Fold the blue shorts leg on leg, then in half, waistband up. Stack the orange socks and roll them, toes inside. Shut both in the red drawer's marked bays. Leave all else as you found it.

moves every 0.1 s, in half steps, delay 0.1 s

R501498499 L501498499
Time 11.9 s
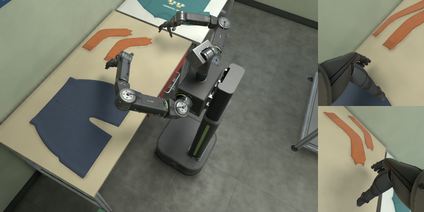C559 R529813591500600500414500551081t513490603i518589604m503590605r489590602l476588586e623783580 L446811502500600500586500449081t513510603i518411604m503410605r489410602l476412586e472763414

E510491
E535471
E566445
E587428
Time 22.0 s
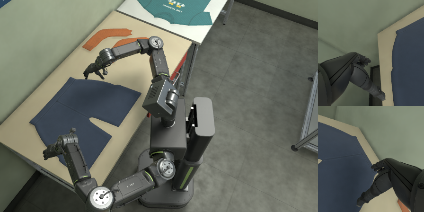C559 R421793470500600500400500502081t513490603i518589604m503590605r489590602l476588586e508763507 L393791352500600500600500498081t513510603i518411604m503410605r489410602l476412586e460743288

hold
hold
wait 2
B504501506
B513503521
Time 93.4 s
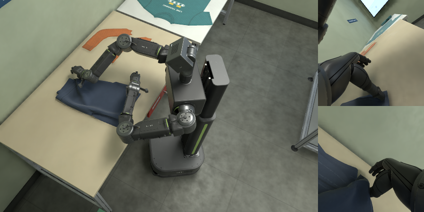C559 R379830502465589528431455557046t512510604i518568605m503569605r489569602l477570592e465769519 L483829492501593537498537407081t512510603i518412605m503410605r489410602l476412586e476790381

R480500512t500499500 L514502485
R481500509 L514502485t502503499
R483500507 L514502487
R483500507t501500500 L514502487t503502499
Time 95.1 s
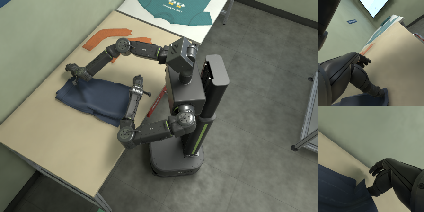C559 R369830506465589528431455557045t512511605i518568605m503569605r489569602l477570592e463773514 L487830486501593537498537407081t514506604i518412605m503410605r489410602l476412586e477793375

Lt503501500
Lt503500500
Lt502500500
hold
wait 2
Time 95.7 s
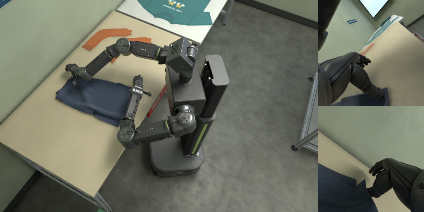C559 R369830506465589528431455557045t513511604i518568605m503569605r489569602l477570592e463773514 L487830486501593537498537407081t514506603i518412605m503410605r489410602l476412586e477793375

Rt500499500 Lt501500500
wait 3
R502498502t500499501 L504496499t501500500
R505496503 L504490499
R508494511 L504478499
R513492516 L502468500t499501501
R516490521 L497460494498492500500t498503501
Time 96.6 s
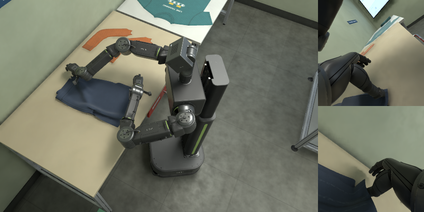C559 R370830507465589528431455557046t513510605i518568605m503569605r489569602l477570592e464772515 L488828486501593537498537407081t515506603i518412605m503410605r489410602l476412586e477792375

R518488523t499500500 L492456487494484499500
R521486527 L477452472490476500500t499503500
R523484528 L461452454487472498500
R523482526 L451456442486470499500
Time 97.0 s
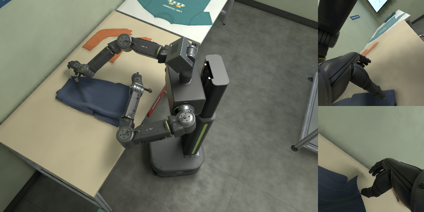C559 R373828512465589528431455557046t512510605i518568605m503569605r489569602l477570592e465770520 L485820483498594533508533406081t513510604i518412605m503410605r489410602l476412586e476789374

R522482522500500498500 L448462434486468499500
R519482517497496494500 L449470432487468496500
R519480513494492491500 L450476434487468496500e510462454
R520478511492490489500 L453482433489470494500
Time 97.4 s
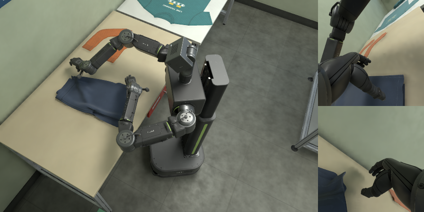C559 R376825516466590527429457556046t512510605i518568605m503569605r489569602l477570592e468767526 L475814472494597525526525407081t513511603i518412605m503410605r489410602l476412586e477782366

R521476506492490489500 L453484433489470496500
R523476504492490487500 L453484429489470494500
R524474500492488487500 L453486429489470494500
R524476498492488487500 L452488427489470494500
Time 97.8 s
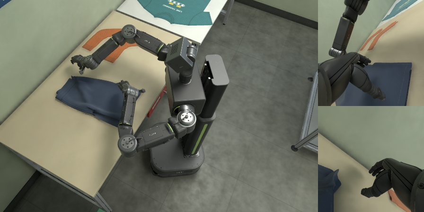C559 R380822517471594520423465553046t512510605i518568605m503569605r489569602l477570592e472764532 L466811460494598517544518412081t513511603i518412605m503410605r489410602l476412586e480777358

R526474497492488487500 L452490427489470496500
R526476497494490487500 L450492428487470494500
R526476497494490487500 L451492430487470494500
R526478499492490487500 L451494430489470496500
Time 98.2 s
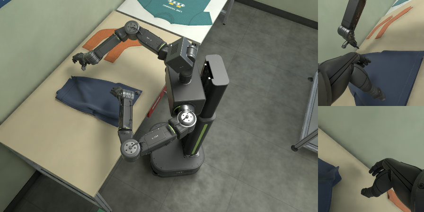C559 R384818516477596514417473549046t512510605i518568605m503569605r489569602l477570592e475761537 L457810447495599509560510420081t513511603i518412605m503410605r489410602l476412586e483774350

R526478499492490487500e511494516 L449496432491472496500e519484472
R526480499494490487500e515488516 L447498432493474497500e519486472
R526480497494490487500 L447498432495476497500
R526482497494490487500 L445500433497476496500
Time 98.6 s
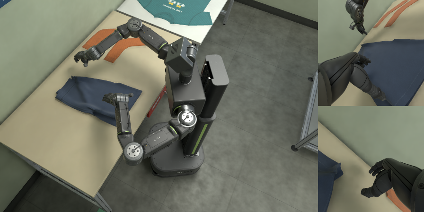C559 R388814516484598509413482545046t512510605i518568605m503569605r489569602l477570592e479759541 L448809435497600504572505431081t513511603i518412605m503410605r489410602l476412586e486771345

R528482497494492487500 L446500435497476496500
R528484497494492487500 L444500437498476498500
R528484497494492487500 L444498439498478498500
R526484497494492487500 L447498442498480498500
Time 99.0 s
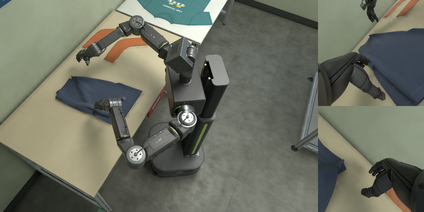C559 R393812516491600504409490541046t512510605i518568605m503569605r489569602l477570592e482757544 L438809424499600502582502442081t513511603i518412605m503410605r489410602l476412586e489771341

R524486498496494489500 L452498450498482498500
R520488498496494491500 L460500460498484500500
R516492499497496492500 L468500469498486500500
R512494500 L478498478
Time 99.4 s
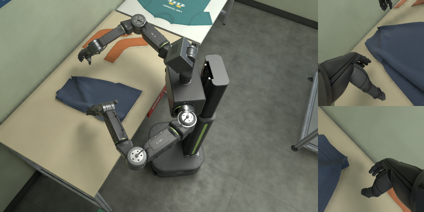C559 R397810515497600501407497537046t512510605i518568605m503569605r489569602l477570592e484756546 L430809416500600501587501451081t513511603i518412605m503410605r489410602l476412586e490771340

R508496499499498496500 L487498484498494500500
hold
hold
L502498500500500500500
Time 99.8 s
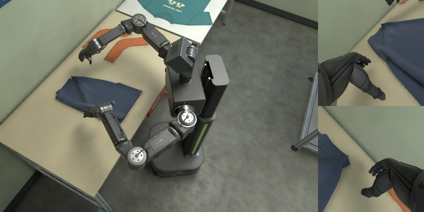C559 R398809515499600501407499536046t512510605i518568605m503569605r489569602l477570592e485756547 L427809413500600500589500454081t513511603i518412605m503410605r489410602l476412586e490771340

L502498500
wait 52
E501501
E513510
E537525
E560540
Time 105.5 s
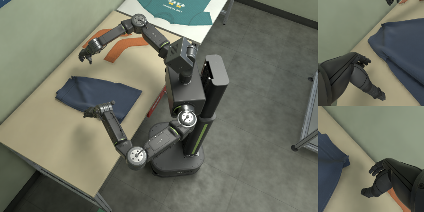C559 R398809515500600501407499536046t512510605i518568605m503569605r489569602l477570592e484756547 L427809413500600500589500454081t513511603i518412605m503410605r489410602l476412586e490771340

E567544
E551534
hold
hold
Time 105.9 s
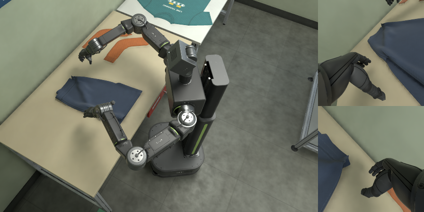C559 R398809515500600501407499536046t512510605i518568605m503569605r489569602l477570592e484756547 L427809413500600500589500454081t513511603i518412605m503410605r489410602l476412586e490771340

hold
hold
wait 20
B501501498
B503506491
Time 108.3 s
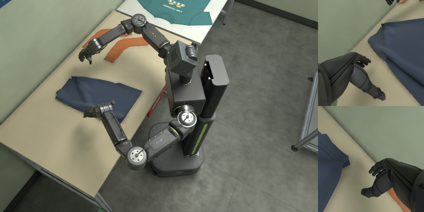C559 R398809515500600501407499536046t512510605i518568605m503569605r489569602l477570592e484756547 L427809413500600500589500454081t513511603i518412605m503410605r489410602l476412586e490771340

R502498498 L502500498 B507514479
B513523465
B518531453
B522537443
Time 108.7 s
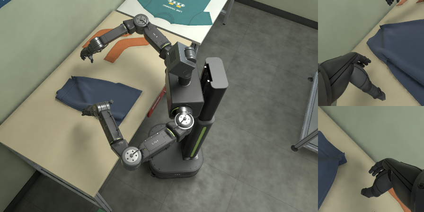C559 R400809519500600500409499540046t512510605i518568605m503569605r489569602l477570592e488756545 L424809415500600500587500450081t513511603i518412605m503410605r489410602l476412586e482771338

B525542435
B528546429
B529547426
B530548425
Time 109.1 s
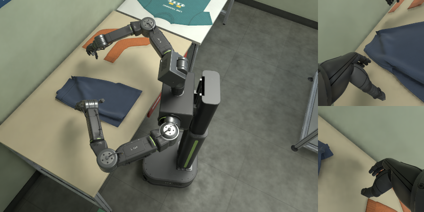C559 R408809530500600501419499559046t512510605i518568605m503569605r489569602l477570592e500756538 L411809424500600500575500433081t513511603i518412605m503410605r489410602l476412586e454771337

B529547427
B527544431
B524539438
B520534447
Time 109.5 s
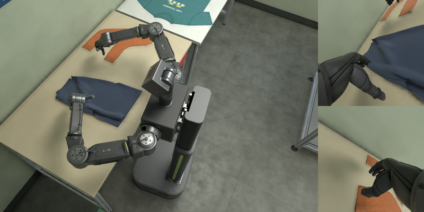C559 R420809540500600501434499575046t512510605i518568605m503569605r489569602l477570592e512756529 L399810435500600500558500419081t513511603i518412605m503410605r489410602l476412586e423771342

B516527459
B511519471
B505510484
hold
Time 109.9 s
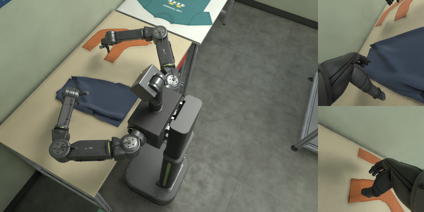C559 R428809544500600501444499583046t512510605i518568605m503569605r489569602l477570592e517756522 L393809444500600500547500412081t513511603i518412605m503410605r489410602l476412586e404771348

hold
hold
hold
hold
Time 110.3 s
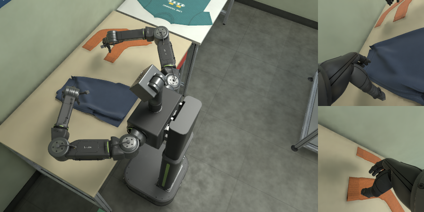C559 R429809545500600501445499583046t512510605i518568605m503569605r489569602l477570592e518756521 L394809445500600500546500411081t513511603i518412605m503410605r489410602l476412586e404771349

hold
hold
hold
hold
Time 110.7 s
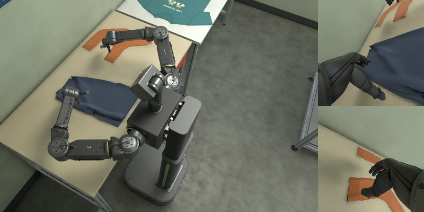C559 R429809545500600501445499583046t512510605i518568605m503569605r489569602l477570592e518756521 L394809445500600500546500411081t513511603i518412605m503410605r489410602l476412586e404771349

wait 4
E500499
E500486
E500466
E500452
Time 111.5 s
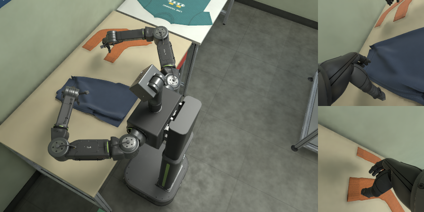C559 R429809545500600501445499583046t512510605i518568605m503569605r489569602l477570592e518756521 L394809445500600500546500411081t513511603i518412605m503410605r489410602l476412586e404771349

E500457
hold
hold
hold
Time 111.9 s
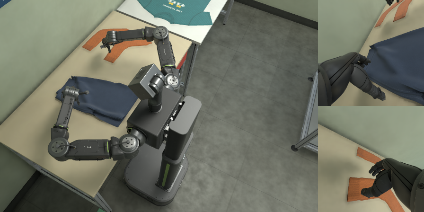C559 R429809545500600501445499583046t512510605i518568605m503569605r489569602l477570592e518756521 L394809445500600500546500411081t513511603i518412605m503410605r489410602l476412586e404771349

hold
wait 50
R495498491500498500500t500495499i500505500m500505500r500505500l500505500 L497498499t500492502i500504501m500504500r500503500l500503502
R487498484500494500500t500490499i500511500m500510500r500511500l500508499 L492498502500498500500i500505501m500505500r500505500
R472498469500488500500t500488499i500512500m500512500r500512500l501509498 L483500507500496500500i500504500m500505500l500504502
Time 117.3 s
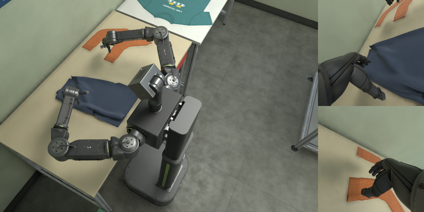C559 R429809545500600501445499583048t512509605i518569605m503569605r489570602l477571592e518756521 L394809445500600500546500411081t513509603i518413605m503411605r489411602l476413586e404771349

R457498457500482500500t500491500l500507497 L473500510500494500500i500500499m500505500r500504500l501503502
R442498443500474500500 L465500514500492500500i500498499r500503500
R430498433500470500500 L458500518501490502500i500497498
R425500427500466500500 L455502522501490502500i500497498
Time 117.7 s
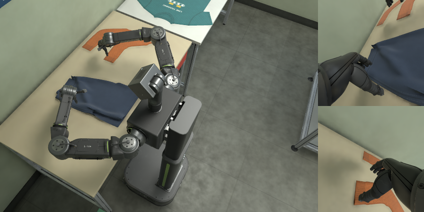C559 R422809539500600501437500577071t512497604i518581605m503581605r489581602l477579590e513755520 L389809447500600500549499413071t513503605i517421607m503418605r489417602l477417589e403771351

R423500423498466501500 L451502524501490502500i500497498
R424500425498466501500 L452504525500490500500t500499500i500493498m500501500
R424500425499466503500 L452504525501488502500t500492501i500496499m500503500
R425500427501466502500e433502468 L454504525501488502500t500500499i500497498m500500501
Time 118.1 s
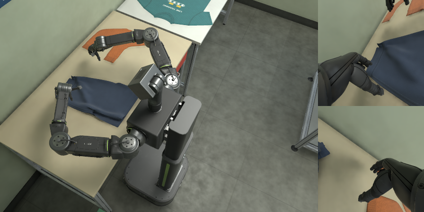C559 R408810526501600500422501563072t512497604i518581605m503581605r489581602l477579590e502755516 L381810451501600500554499416070t513503605i517420607m503418605r489418602l477419589e403772357

R425502427501466502500 L455504526501488502500t500502499i500499499m500499500
R425502427501468502500 L455508526501490502500i500498499
R425506427498470501500 L453512527501490502500
R424516430498472501500 L454518529501490502500t500501500
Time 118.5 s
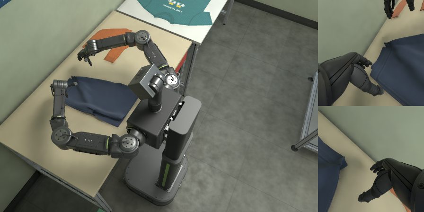C559 R394810514500600500411500546072t512497604i518581605m503581605r489581602l477579590e490756511 L373811456501600500560499420070t513502604i517421607m503419605r489418602l477419589e404772364

R425522431499472503500 L456524533501490502500
R426530433501472502500 L459532533501490502500i501495498e514510560
R428536434501474502500 L459536533501490502500i501495498
R436536439501476502500 L464534531501492502500
